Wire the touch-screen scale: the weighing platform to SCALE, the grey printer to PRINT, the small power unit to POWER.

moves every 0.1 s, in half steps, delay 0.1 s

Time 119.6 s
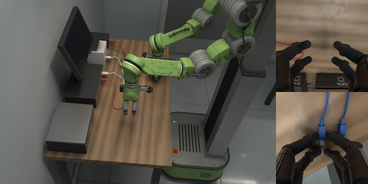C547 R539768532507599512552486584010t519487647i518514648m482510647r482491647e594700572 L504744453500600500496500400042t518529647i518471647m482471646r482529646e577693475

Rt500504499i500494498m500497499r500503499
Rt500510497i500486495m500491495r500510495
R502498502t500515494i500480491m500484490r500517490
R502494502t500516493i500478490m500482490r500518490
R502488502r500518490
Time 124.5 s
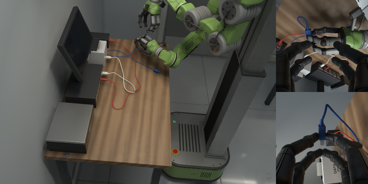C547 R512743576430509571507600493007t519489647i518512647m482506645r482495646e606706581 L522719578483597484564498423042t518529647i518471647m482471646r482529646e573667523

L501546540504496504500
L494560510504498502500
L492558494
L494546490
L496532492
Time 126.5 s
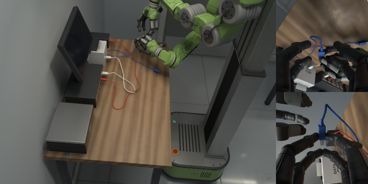C547 R512743576431510572507600493007t519489647i518512647m482506645r482495646e605706581 L521735588482597484568500427041t518528647i518471647m482471646r482528646e570671531

L494526492500498498500t500495500i500505500m500505500r500496500
L498524494t500495500i500505500m500505500r500496500
L500518498t500495500i500505500m500505500r500496500
L502510498t500495500i500505500m500505500r500496500
L502502498t500495500i500505500m500505500r500496500
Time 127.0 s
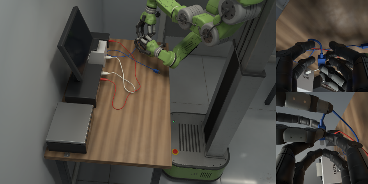C547 R512743576431510572507600493007t519489647i518512647m482506645r482495646e605706581 L519743587484597483569498428024t518520647i518479647m482479646r482522646e569673532

Lt500495500i500505500m500505500r500496500
Lt500495500i500505500m500505500r500496500
Lt500495500i500505500m500505500r500496500
R502498498 Lt500495500i500505500m500505500r500496500
Lt500495500i500505500m500499500r500499500
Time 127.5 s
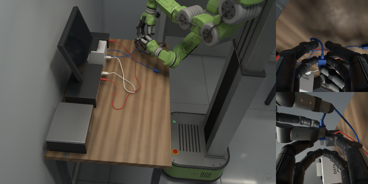C547 R512743576431510572507600493007t519489647i518512647m482506645r482495646e605706581 L519743587484597483569499428010t518512647i518486647m482485647r482517646e569673531

Lt500495500i500505500r500501500
Lt500495500i500506500m500499499
Lt500494499i500506499
Lt500493499i500507499
Lt500497499i500504499r500499500
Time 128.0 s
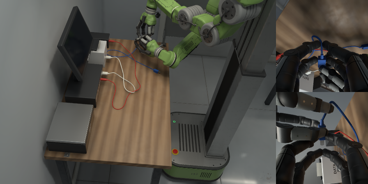C547 R512743576431510572507600493007t519489647i518512647m482506645r482495646e605706581 L519743587484597483569499428001t518507648i518490648m482484647r482517647e569673531

Lt500487494i500518492m500515495r500485495
Lt500478487i500532481m500528486r500472486
Lt500471482i500540473m500536479r500465480
Lr500466480
hold
Lt500475484
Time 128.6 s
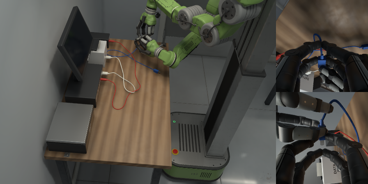C547 R512743576431510572507600493007t519489647i518512647m482506645r482495646e605706581 L519743587484597483569499428000t518503647i518494647m482487646r482513646e569673531

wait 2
Rt500510496i500486494m500488495r500512494 Li500536475
Rt500502499i500496499m500497499r500503499
Rt500499500i500501500m500501500r500499500
Rt500499500i500501500m500501500r500499500
Rt500499500i500502500m500502500r500498500
Rt500498500i500502500m500502500r500498500
Rt500494500i500506500m500508500r500491500
Rt500492499i500506499m500510500r500488500
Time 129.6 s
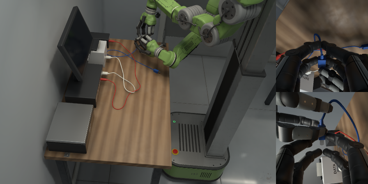C547 R512743576431510572507600493014t519485647i518515647m482509646r482492646e605706581 L519743587484597483569499428000t518503647i518493647m482487646r482513645e569673531

Rt500496499m500509500
hold
hold
hold
R504498494m500501500r500499500
R509498486
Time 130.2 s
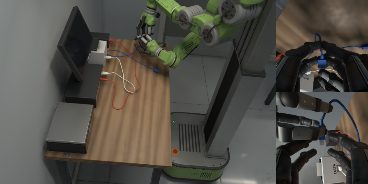C547 R512743576431510572507600493025t519480646i518521646m482519646r482481646e605706581 L519743587484597483569499428000t519503646i518493647m482487646r482513645e569673531

R513496478i500499500
R519496471
R527496463
R536494455
R542492449 L496498492
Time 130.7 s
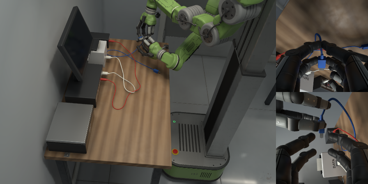C547 R516743570431510572507600493024t519480646i518520646m482520646r482480646e604706580 L519743587484597483569499428000t519503646i518494647m482487646r482513645e569673531

R546492448 L479498477
R540492453 L462500455
R521494471 L444502430
R508500496498502498500 L439506408500504500500
R509504526494508496500 L452512392500512500500
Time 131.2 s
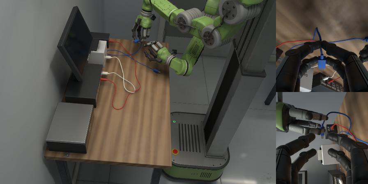C547 R525741558431510571507600493024t519480646i518520646m482520646r482480646e602706577 L511744578484597483569499428000t519503646i518493647m482487646r482513645e566676526

R516506555488516494500 L468514385500520500500
R523510583482524489500 L476512383500526500500
R528514603478530487500e517494525 L478510383500530500500e529544423
R528514609480534489500e537492535 L478510383500532500500e515526461
R526514609480534489500e521496519 L478512381500534500500e528530435
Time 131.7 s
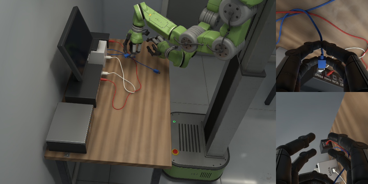C547 R530744576445525580513597479024t519480646i518520646m482520646r482480646e608705585 L500747547482598488553500415000t519503646i518493647m482487646r482513645e571686504

R520514605478536489500e540492511 L478510381502534502500e519522463
R509510596472532489500 L478510381500534502500
R491502576462526491500 L476508381500534504500
R476494553454520492500 L478510383498534504500
R463490537448514494500 L476512383498532502500
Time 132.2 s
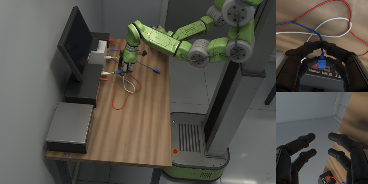C547 R534748603474551582512586450024t519480646i518520646m482520646r482480646e617703587 L493750514479598496524501403000t519503646i518493647m482487646r482513645e578692489

R457488528446512496500 L478522385498530502500
R455488524446512496500 L478538391498526504500
R455488524446512494500 L479550405498520504500
R457488526446512492500 L487548429498512502500
R457488526446512492500 L492536456498506502500
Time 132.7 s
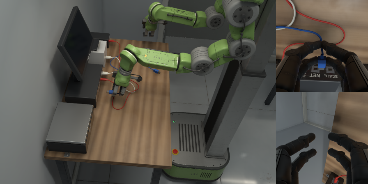C547 R523747611487586549507550413024t519480646i518520646m482520646r482480646e608701579 L486758484477597502497501400000t519503646i518493647m482487646r482513645e578696481

R457490526448514490500 L497518482
R459492527450514488500
R469492521460510491500
R480492513474508493500
R492496506488504498500
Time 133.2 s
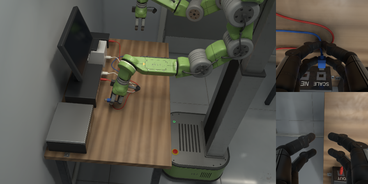C547 R512745616499600505498505400024t519480646i518520646m482520646r482480646e585694587 L485763479476597502495501400000t519503646i518493647m482487646r482513645e577697480

hold
hold
R502498498500500500500
hold
hold
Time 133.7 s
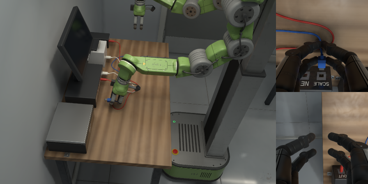C547 R511745617500600500496500400024t519480646i518520646m482520646r482480646e582693588 L485763479476597502495500400000t519503646i518493647m482487646r482513645e577697480

hold
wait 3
L502500500
hold
hold
L502498500
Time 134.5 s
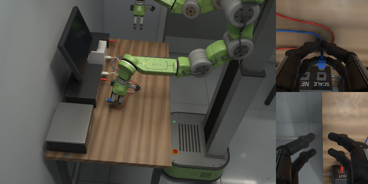C547 R511745617500600500496500400024t519480646i518520646m482520646r482480646e582693588 L485763479476597502495500400000t519504647i518493647m482487646r482514645e577697480

hold
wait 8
L494498500
L484498499500500498500
L476500501500500496500
L472500501502500496500
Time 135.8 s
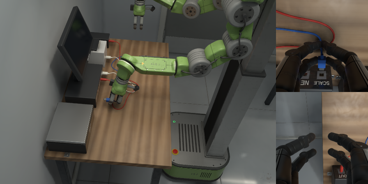C547 R511745617500600500496500400024t519480646i518520646m482520646r482480646e582693588 L483763479477597502495500400000t519504647i518493647m482487646r482514645e575696480

L472498501
L476498499
L482498499500500500500
L486498499
L490498502
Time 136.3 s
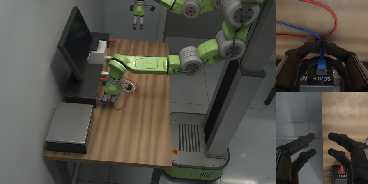C547 R511745617500600500496500400024t519480646i518520646m482520646r482480646e582693588 L476763479479598503495502400000t519504647i518493647m482487646r482514645e566694480

L494498500
L496496500
hold
hold
L494496500500500500500
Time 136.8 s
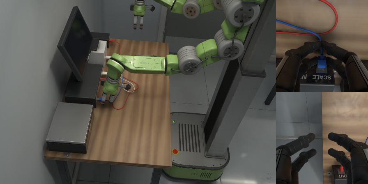C547 R511745617500600500496500400024t519480646i518520646m482520646r482480646e582693588 L475764479479598502495501400000t519504647i518493647m482487646r482514645e564694480

L488496500
L486494499500500500500
L486496499500502498500
L484494501
L482492501502500500500
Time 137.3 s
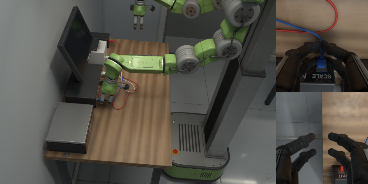C547 R511745617500600500496500400024t519480646i518520646m482520646r482480646e582693588 L473764479481598502494501400000t519504647i518493647m482487646r482514645e561693480

hold
hold
hold
hold
hold
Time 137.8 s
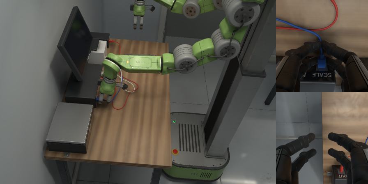C547 R511745617500600500496500400024t519480646i518520646m482520646r482480646e581693588 L472763479482598503494502400000t519504647i518493647m482487646r482514645e560692480

L494496500
L498498500
L502498500
L502500500
L502500500500500500500
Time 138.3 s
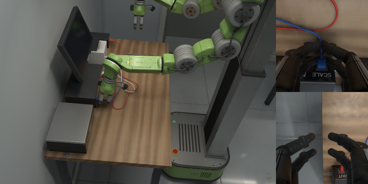C547 R511745617500600500496500400024t519480646i518520646m482520646r482480646e581693588 L472763479481598503494502400000t519504647i518493647m482487646r482514645e560692480

hold
hold
L504498500
hold
hold
hold
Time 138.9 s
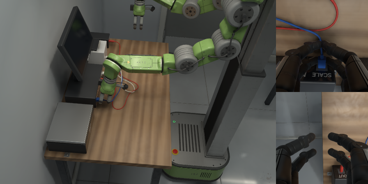C547 R511745617500600500496500400024t519480646i518520646m482520646r482480646e582693588 L472763479481598503494502400000t519504647i518493647m482487646r482514645e561692480

hold
L502500500t499475484i500536476m500534480r500467481
L500500502t499486490i500524484m500523487r500477488
Lt499508498i500499496m500502497r500498497
L500498500t499521500i500480500m500486501r500513501
Lt499525501i500476501m500483501r500516501
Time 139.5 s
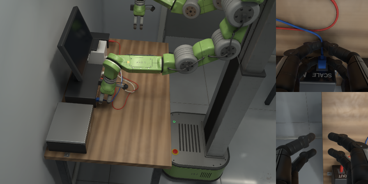C547 R511745617500600500496500400024t519480646i518520646m482520646r482480646e582693588 L472764479481598503494502400001t519508645i518492645m482486645r482515645e560692480

Li500478502m500483502r500515502
Lt500507500i500491500m500492501r500507501
Li500498500m500498500r500501500
Lt500499500i500501500m500501500
L502496500
L502484500
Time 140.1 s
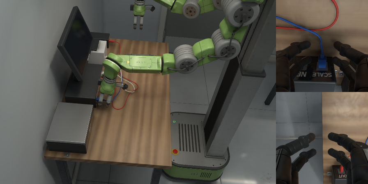C547 R511745617500600500496500400024t519480646i518520646m482520646r482480646e582693588 L472763479481598503494502400043t518530646i518470647m482470647r482529647e560692480

L504470500
L506464500
L508460498
L514454499
L518454499
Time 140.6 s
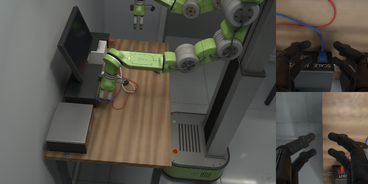C547 R511745617500600500496500400024t519480646i518520646m482520646r482480646e582693588 L473756479481598503494502400042t518529646i518471647m482471647r482529646e562691480

L512472498
L506490498
hold
hold
R511502480500482500500t500497500i500504500m500503500r500497500 L520496495502486496500
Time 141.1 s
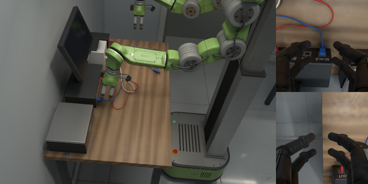C547 R511745617500600500496500400024t519480646i518520646m482520646r482480646e582693588 L475750479481598503494502400042t518529646i518471647m482471647r482529646e564690480

R522504459500460500500t500491500i500509500m500509500r500491500 L540492489504470492500
R530506437500440500500t500490500i500511500m500510500r500490500 L549490486504466492500
R537508421500424500500i500508500 L551490486504466492500
R539510413498416500500 L549492486502466490500
R539512413498414500500 L546492488502466490500
